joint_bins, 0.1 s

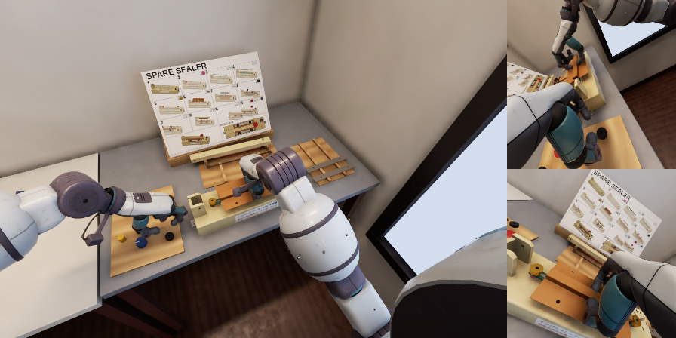R joints 17 13 -6 130 3 -89 16, 567 -208 902, 7 0 -100, 99 -7 7, 5, tips 25 39 133, 27 75 135, 9 56 79. L joints 86 50 -95 112 86 -42 -26, 553 69 876, -1 0 -100, -13 99 0, 16, tips 24 -33 133, 26 -84 135, 9 -54 93. Torso joints 524. Base. Head -24 48. Camera 154 -32 1496, 61 -27 -75, -41 -91 0

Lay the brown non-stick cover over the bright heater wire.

127 128 128 127 128 129 128 0 128 128 128 128 128 128 128 128 128 128 128 128 128 128 128 128 35 128 128 128 128 128 128 128 128 128 128 128 128 128 128 128
